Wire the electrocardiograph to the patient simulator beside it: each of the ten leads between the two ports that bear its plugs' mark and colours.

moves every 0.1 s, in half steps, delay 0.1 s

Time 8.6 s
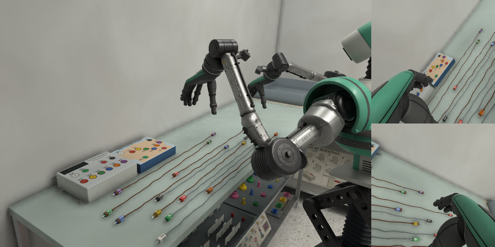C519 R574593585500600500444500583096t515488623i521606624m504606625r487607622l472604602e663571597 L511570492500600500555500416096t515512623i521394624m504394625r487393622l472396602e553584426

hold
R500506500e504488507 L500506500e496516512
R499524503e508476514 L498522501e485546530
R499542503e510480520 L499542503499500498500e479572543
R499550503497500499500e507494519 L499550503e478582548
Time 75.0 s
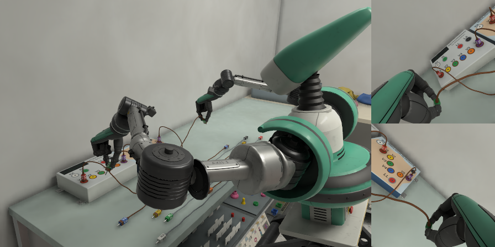C519 R517611581505600507418500557002t515535624i516558626m507545562r490543556l478542551e619579573 L439611468495600493582500443001t515465624i516442626m506455563r490457556l478459551e487568375

hold
hold
hold
R487498492497500510500 L498498504507500500500
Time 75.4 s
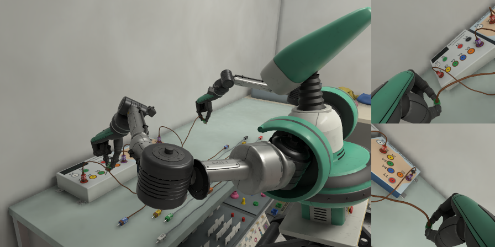C519 R517611581505600507418500557002t515535624i516558626m507545562r490543556l478542551e619579573 L439611468495600493582500443001t515465624i516442626m506455563r490457556l478459551e487568375

R471498483491500521500 L495498511520502501500
R447500469481500540500 L491498521537504501500
R424502458475500554500 L487498531552506500500
R411504450472500564500 L484500536559508500500
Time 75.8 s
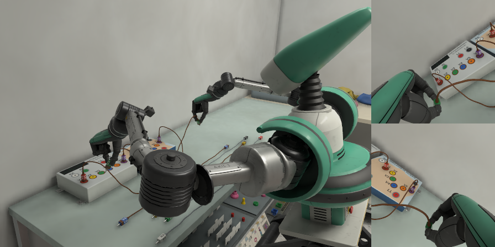C519 R506611575480598495419487558002t515535624i516558626m507545562r490543556l478542551e620582573 L437610473495599516581514443001t515465624i516442626m506455563r490457556l478459551e490571371

R403504446469500568500 L482500537563508500500
R401506445469500571500 L481502540564508501500
R399506446469500571500 L478504542566508503500
R394510457474498564500 L474508550558506503500
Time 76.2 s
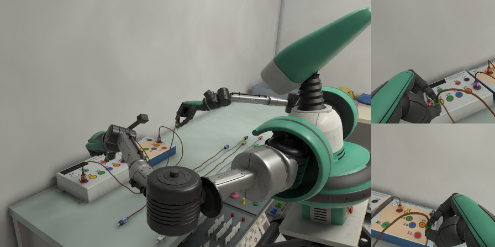C519 R484611563438575476432464564002t515535624i516558626m507545562r490543556l478542551e615593571 L433610483496582557578538450001t515465624i516442626m506455563r490457556l478459551e492576367

R389516470480498551500e421592467 L471512559547506504500
R390528496486500525500e408554469 L465522568525504497500
R399534517491502501500e405506479 L460532572504502488500e459484580
R432528521495502486500e427472493 L469526553491500484500
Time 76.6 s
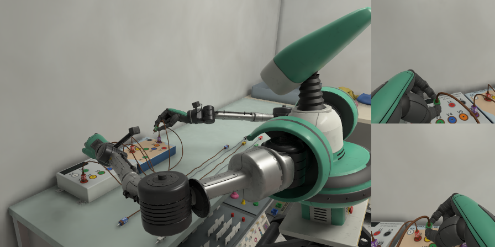C519 R462615561425558468439459568002t515535624i516558626m507545562r490543556l478542551e598603566 L427614497501569572578545456001t515465624i516442626m506455563r490457556l478459551e485579378

R466524514495502479500e454462501 L476518524486498483500e479440554
R485518510496502476500 L483514504485498481500
R489516508494500477500 L485510503486500480500
R489518508493500476500 L487518506486500480500
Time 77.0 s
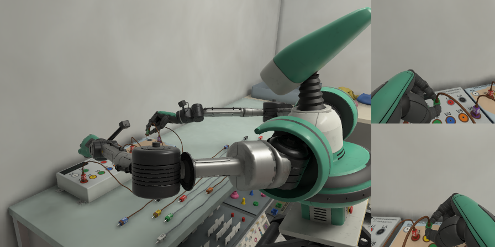C519 R457620563435567466434471569002t515535624i516558626m507545562r490543556l478542551e590595566 L423618500510575565583530453001t515465624i516442626m506455563r490457556l478459551e482572387

R485522510494502475500 L488520511485500479500
R483530514491502467500e453486482 L485530513481500472500
R482544513489500459500 L483542514476500466500
R487538506491500467500 L488540511481500472500
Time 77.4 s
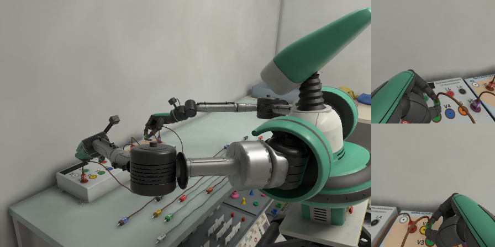C519 R454628565451578461430491571002t515535624i516558626m507545562r490543556l478542551e581592563 L420624502525580555586507450001t515465624i516442626m506455563r490457556l479459551e480575396

R494524502497500485500 L493528505
R498508501 L498512497
hold
hold
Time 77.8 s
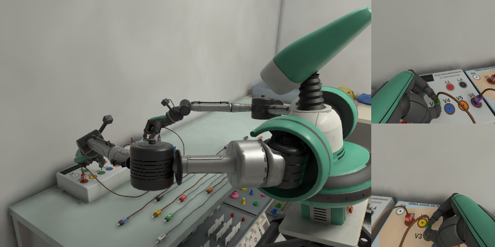C519 R454631566457581460429497571002t515535624i516558626m507545562r490543556l478542551e577591561 L420628503529581551586500450001t515465624i516442626m506455563r490457556l479459551e479576400

R499500498 L498502497
hold
hold
hold
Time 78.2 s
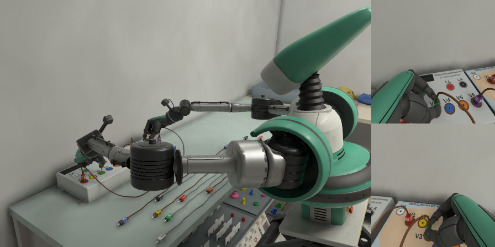C519 R453631565457581460429497571002t515535624i516558626m507545562r490543556l478542551e577591561 L420628503529581551586500450001t515465624i516442626m506455563r490457556l479459551e479576400

R500498497499500496500 L498504494
R500500497500500493500 L496508491500500500500
R499504496 L496510491
R499508498 L498510494500498500500
R500508500 L499510496500498500500
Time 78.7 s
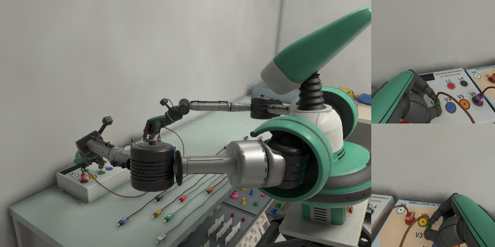C519 R454631565459582460429499571002t515535624i516558626m507545562r490543556l478542551e576591560 L420629502530581550586500449001t515465624i516442626m506455563r490457556l479459551e479577400

R500508500 L499510496
R500508500 L498510494
R499506498502500499500 L499510496498498501500
R498502497509500491500 L500508497489498505500
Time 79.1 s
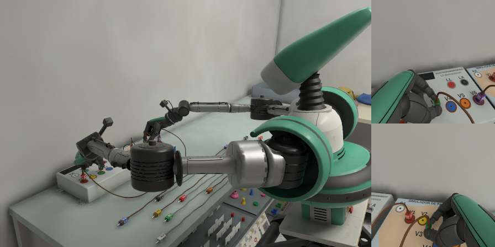C519 R454633565459582460429499571001t515535624i516558626m507545562r490543556l478542551e576592560 L420630502529582550586500449001t515465624i516442626m506455563r490457556l479459551e479577400

R497500495516500481500 L503504500481498511500e499466516
R497500495521500478500 L503502500474498516500
R498500497521500478500 L500502500474498516500
R499500498514500485500 L500502500482498510500
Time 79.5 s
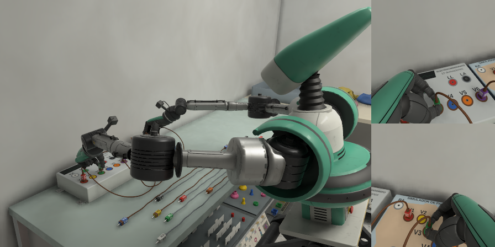C519 R453633565469590470429499570001t515535624i516558626m507545562r490543556l478542551e571588557 L420631502522590538586500450001t515465624i516442625m506455563r490457556l479459551e479570404

hold
hold
hold
hold
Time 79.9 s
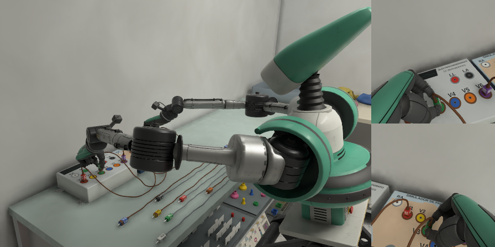C519 R453633565474593474429499570002t515535624i516558626m507545562r490543556l478542551e570587556 L420631502519592533587500450001t515465624i516442626m506455563r490457556l478459551e479569405

hold
hold
hold
hold
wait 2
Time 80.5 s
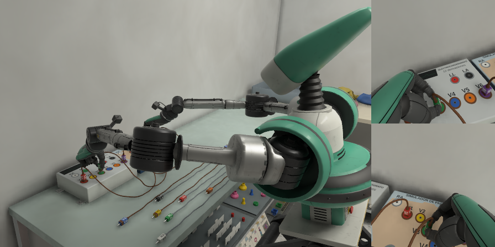C519 R454633565473593474429499570002t515535624i516558626m507545562r490543556l478542551e570587557 L420631502519592533587500450001t515465624i516442626m506455563r490457556l478459551e479569405

hold
hold
hold
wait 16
Rt502520493i503480492m500500501r500500501l500500501 L501500502t502481493i504519492r500500501
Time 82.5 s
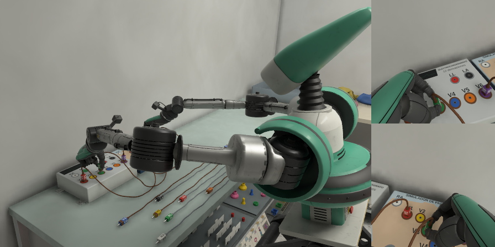C519 R454633565473593474429499570002t515535624i516558626m507545562r490543556l478542551e570587557 L420631502519592533587500450001t515465624i516442626m506455563r490457556l478459551e479569405

R498502501t504530486i506471485 Lt503471487i505529485m500500501
Rt504532485i506469484 L501502502t504469486i505531484
R500506500 L500506500t505470486m500500499r499500500
R499510498r500500499 L500510500m500500499r499500499
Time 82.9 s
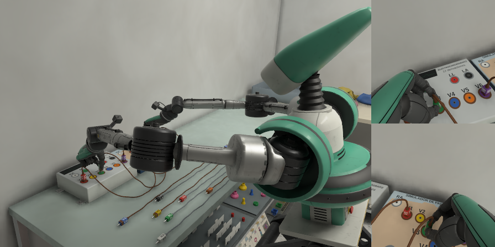C519 R453633565473593474429499571000t515536624i516557625m507545563r490543557l478542551e570587556 L420631502519592533587500450000t510464623i517444625m506455564r490457557l478459551e479569405

R500514500 L500516500
R500518500l501500499 L500520500t509469486
hold
R497510500
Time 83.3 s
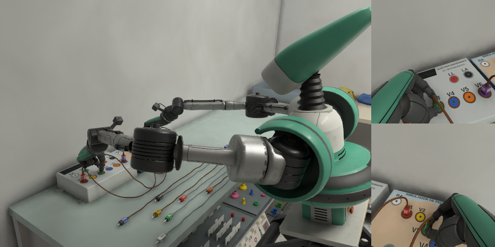C519 R454635565473593474429499571000t515536624i517557625m507545563r490543556l478542551e570588556 L420632502518592533587501450000t509464623i517444625m506455563r490457556l478459551e479569406

hold
hold
hold
hold
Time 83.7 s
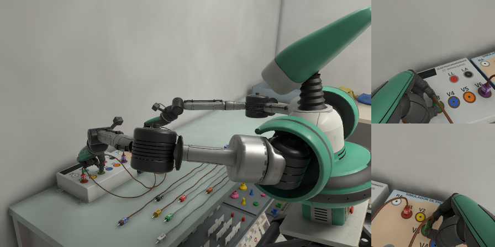C519 R453635565473593474429499571000t515536624i517557625m507545563r490543556l478542551e570588556 L420633502518592533587501450000t509464623i517444625m506455563r490457556l478459551e479569406

L499512498
hold
hold
hold
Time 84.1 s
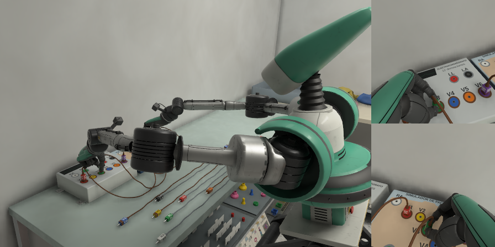C519 R453635565473593474429499571000t515536624i517557625m507545563r490543556l478542551e570588556 L420633502518592533587501450000t509464623i517444625m506455563r490457556l478459551e479569406

hold
hold
hold
hold
